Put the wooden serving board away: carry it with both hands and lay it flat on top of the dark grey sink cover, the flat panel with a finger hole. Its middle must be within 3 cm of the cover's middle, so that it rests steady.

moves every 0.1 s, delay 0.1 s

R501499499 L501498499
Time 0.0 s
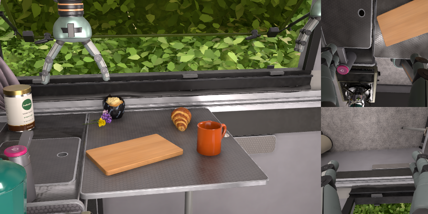C518 R628541538500600500401500486126t500425646i512574647m488574647e639508464 L447550471500600500599500514126t500575645i512426647m488426647e456475394

Lt500502499i500498499m500498499
Lt500510494i500490495m500490495
Lt500519488i500480489m500480489
Lt500523483i500476484m500476484
Lt500518485i500481486m500481486
hold
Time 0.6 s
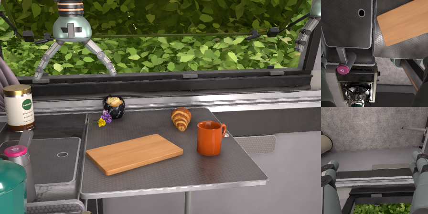C518 R628541538500600500401500486126t500425646i512574647m488574647e639508464 L447550472500600500599500514126t500598629i512402632m488402632e456475394

Lt500504496i500495496m500495496
hold
Lt500499501i500501501m500501501
L504503500500505500500t500495505i500506504m500506504
L509509502500513500500
L514514504500518500500t500495504i500505503m500505503
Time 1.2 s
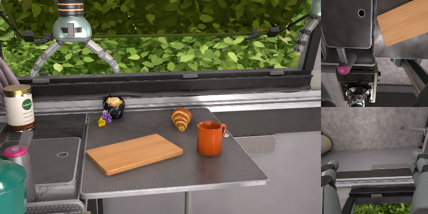C518 R628541538500600500401500486126t500425646i512574647m488574647e639508464 L447551472500600500600500509126t500599628i512401631m488401631e458479394

L516518506500520501500i500502501m500502501
L518520506500520501500t500492506i500504503m500504503
L518520506500519500500t500497502i500503501m500503501
L518521507501520500500t500493505i500506504m500506504
L518521507501520500500t500501499i500501500m500501500
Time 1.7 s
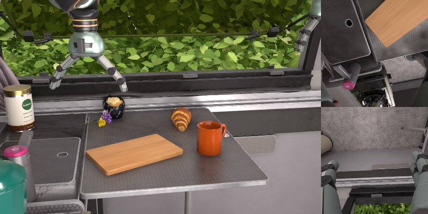C518 R628541538500600500401500486126t500425646i512574647m488574647e639508464 L455560475500600499597500478126t500592634i512407634m488407634e466492397

L518520506500519500500
L518520506500519500500t500503498
L517521506500519501500
L518521507500520501500
L518521507500520500500
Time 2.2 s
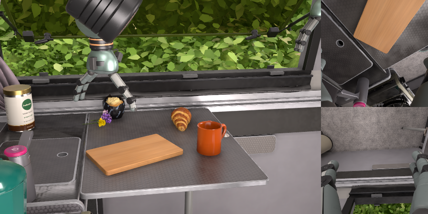C518 R628541538500600500401500486126t500425646i512574647m488574647e639508464 L464573479500600500581500442126t500593633i512408635m488408635e481506402

L517520507501519500500
L515518505501519500500
L513515504500520500500
L508508503500515501500
L504502501
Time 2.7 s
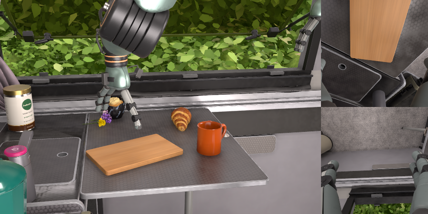C518 R628541538500600500401500486126t500425646i512574647m488574647e639508464 L472583483500600500556500417126t500593633i512408634m488408634e490512406

hold
hold
hold
L500499499
R501500499 L500500499
R501505499e500505501 L501505499e500506502
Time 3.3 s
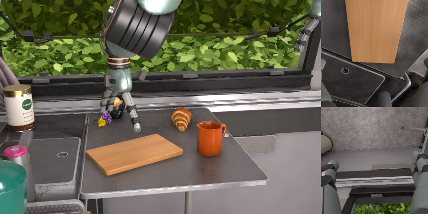C518 R628541538500600500401500486126t500425646i512574647m488574647e639508464 L472583483499600500554500416126t500593633i512408634m488408634e490512406

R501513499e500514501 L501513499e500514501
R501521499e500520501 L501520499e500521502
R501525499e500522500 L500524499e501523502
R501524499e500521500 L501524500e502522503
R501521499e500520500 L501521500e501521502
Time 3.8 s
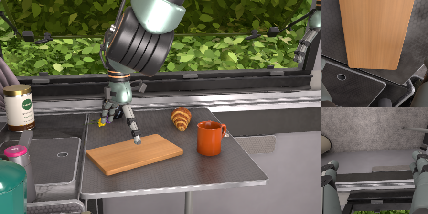C518 R628552538500600500401500486126t500425646i512574647m488574647e639518463 L473594483500600500554500416126t500593633i512408634m488408634e491522406

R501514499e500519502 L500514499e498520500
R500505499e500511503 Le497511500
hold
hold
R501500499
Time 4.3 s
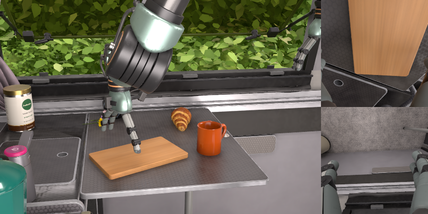C518 R628556538500600500401500486126t500425646i512574647m488574647e639523464 L472598483499600500554500416126t500593633i512408634m488408634e490527406

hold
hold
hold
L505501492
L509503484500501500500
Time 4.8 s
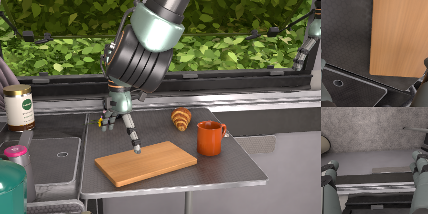C518 R628556539500600500401500486126t500425646i512574647m488574647e639523464 L473598482499600500554500416126t500593633i512408634m488408634e490527405

L513505477
L514506475
L514510474500501500500
L511513479
L507516487
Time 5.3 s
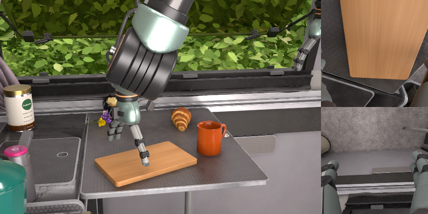C518 R628556538500600500401500486126t500425646i512574647m488574647e639523464 L479603470499600500552500415126t500593633i512408634m488408634e493527393

L503517495
L501514499
L501509500
L500504500
hold
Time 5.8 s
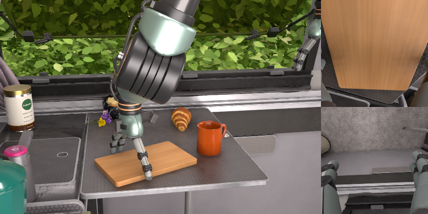C518 R628556539500600500401500486126t500425646i512574647m488574647e639523464 L480610469500600500552500415126t500593633i512408634m488408634e496529394

hold
Lt500496503i500504503m500504503
Lt500488508i500512508m500512508
Lt500497502i500503502m500503502
Lt500493504i500506503m500506503
Lt500483507i500513505m500513505
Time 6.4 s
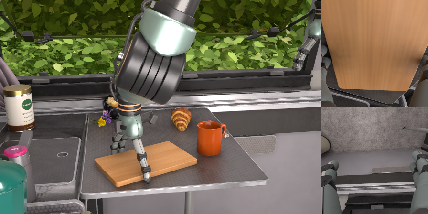C518 R628556538500600500401500486126t500425646i512574647m488574647e639523464 L480610469500600500552500415126t500587637i512414639m488414639e495529394

Lt500469511i500524509m500524509
Lt500469510i500523508m500523508
Lm500523508
Lt500470509i500522508
hold
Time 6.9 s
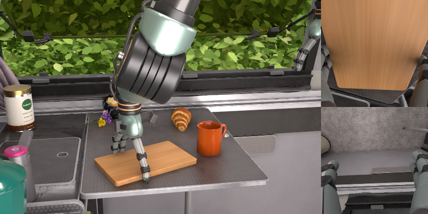C518 R628556538500600500401500486126t500425646i512574647m488574647e639523464 L480609469500600499552500415126t500581641i512419641m488419641e495528394

hold
L501500499501500500500
Lt500474508i500521507m500521507
Lt500478507i500518506m500518507
Lt500483506i500514505m500515506
L500496499500500502500t500485506i500512505m500513506
L500492499498500504500t500486506i500511505m500512505
L496493500499501503500t500486505i500510504m500511504
L491496501500502501500t500487505i500509504m500510504
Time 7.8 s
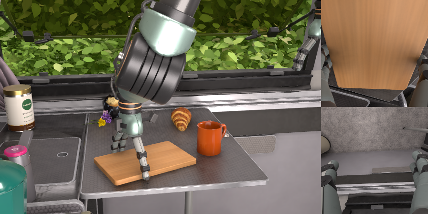C518 R628556538500600500401500486126t500425646i512574647m488574647e639523464 L480608469497600498552500415126t500583641i512419642m488419642e496529395

L481498502500504501500t500482507i500513505m500513505
L472498504500506500500t500474508i500520507m500520507
L464497505500507500500t500471508i500522507m500523507
L458497506501508500500t500468509i500526508m500527508
L458498505500508500500t500468509
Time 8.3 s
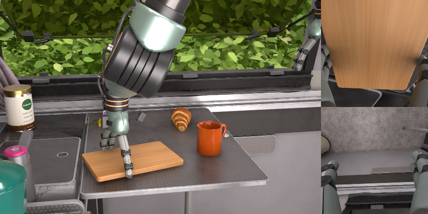C518 R628556538500600500401500486126t500425646i512574647m488574647e639523464 L466608471496600498544500410126t500581641i512419642m488419641e487525399

L463498504500508500500
L473500503501506499500t500470509i500523508m500524508
L482502502502504497500t500480507i500516506m500517506
L492501500t500493503i500505503m500505503
L498499500t500500499i500499499m500499499
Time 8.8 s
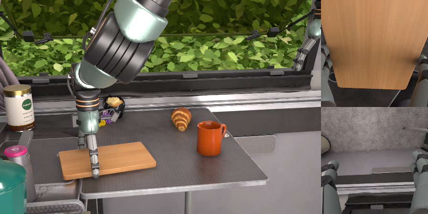C518 R628556538500600500401500486126t500425646i512574647m488574647e639523464 L451609473500600499534500406126t500582641i512419642m488419641e481521406

Lt500502499i500498499m500498499
Lt500503498i500497497m500497497
hold
L503499499t500505496i500495496m500494496
L513499503t500506495
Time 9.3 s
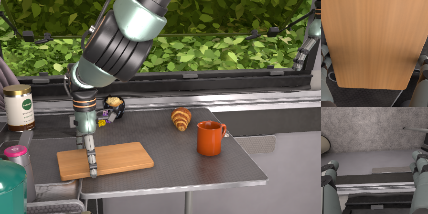C518 R628556538500600500401500486126t500425646i512574647m488574647e639523464 L450609473500600500534500406126t500585639i512416639m488416639e481521406

L525500508t500505497i500497499m500497499
L536500512i500498500m500499500
L542499514i500498500m500499500
L544499514
L542499514
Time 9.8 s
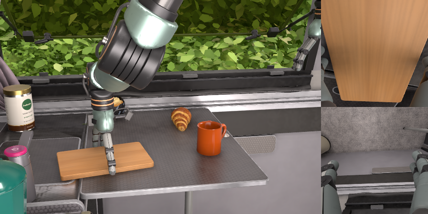C518 R628556538500600500401500486126t500425646i512574647m488574647e639523464 L464609478500600500534500406126t500591635i512411637m488411637e488526406

L536499512
L527499509
L515499505
hold
hold
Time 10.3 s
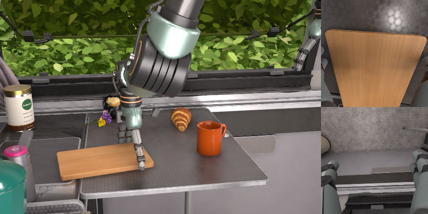C518 R628556539500600500401500486126t500425646i512574647m488574647e639523464 L480609484499600500534500406126t500591635i512410637m488410636e499531409

hold
hold
L501499499
hold
L501498498
hold
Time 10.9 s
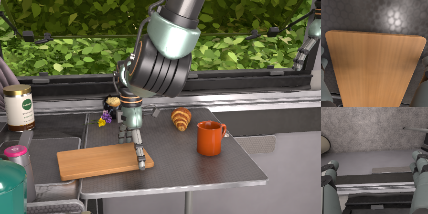C518 R628556538500600500401500486126t500425646i512574647m488574647e639523464 L480609484500600500534500406126t500591635i512410637m488410636e499531409

hold
hold
Lt500495504i500507505m500506504
hold
Lt500494504i500507505m500505504
Lt500494504i500505503m500504503
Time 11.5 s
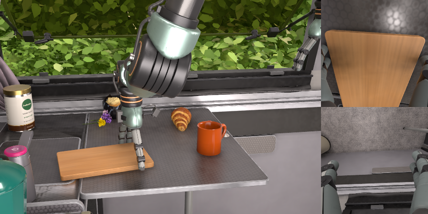C518 R628556538500600500401500486126t500425646i512574647m488574647e639523464 L480609483500600500534500406126t500587638i512415641m488415640e499531409

Lt500498501m500501500
Lt500493503i500508503m500505502
Lt500487506i500513505m500510504
Lt500479508i500518507m500515506
L497500499500501500500t500474509i500522508m500518507
L489500500500503500500i500521507m500517506
L479500500500504500500t500476508
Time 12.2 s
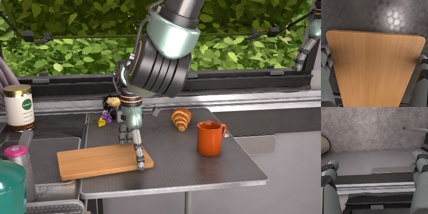C518 R628556538500600500401500486126t500425646i512574647m488574647e639523464 L479609484500600500533500405126t500582641i512420643m488419642e498530409

L469500499500504500500t500478508i500519507m500515506
L461500499501504500500t500480507i500517506m500513505
R500499499 L455500499501504500500t500482507i500515506m500511505
L452500499500505500500t500485506i500513505m500509504
L453499499500505500500t500486506i500512505m500508504
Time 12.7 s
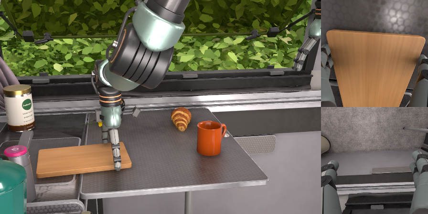C518 R628556538500600500401500486126t500425646i512574647m488574647e639523464 L461609484500600500526500403126t500583641i512420643m488419642e487524414

L454499499500504501500t500488505i500511504m500507503
L454499499500504501500t500489505i500510504m500506503
L458500499500504500500t500490504i500509503m500505502
L465500499500504500500i500509504
L475500499500504500500m500506503
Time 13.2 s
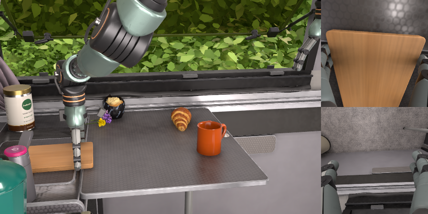C518 R628556538500600500401500486126t500425646i512574647m488574647e639523464 L438609484500600500518500402126t500583641i512419642m488419642e480516427

L484499499500503501500t500485506i500513505m500510504
L491499499t500480508i500518507m500514506
Lt500479508i500519507m500515506
hold
Lt500481507i500517506m500512504
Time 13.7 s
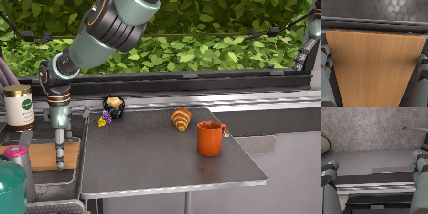C518 R628556538500600500401500486126t500425646i512574647m488574647e639523464 L431609484500600500515500401126t500582641i512420643m488419642e478513431

Lt500483507i500515506m500511504
Lt500492504i500507503m500505502
Lt500499500i500501500m500500501
Lt500501499i500499499m500498499
Lt500502498i500498498m500498498
Lt500503498i500497498m500497498
Lt500503498i500497498m500497498
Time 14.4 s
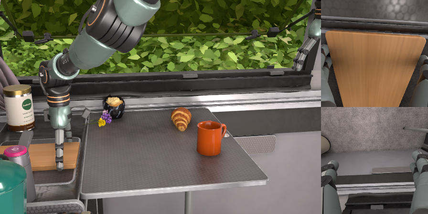C518 R628556538500600500401500486126t500425646i512574647m488574647e639523464 L431609484500600500515500401126t500586638i512416640m488416640e478513431

Lt500502499i500497498
Li500497498
L501494499t500503498i500495497m500496497
L501486499
L505477499t500503498
L511470500
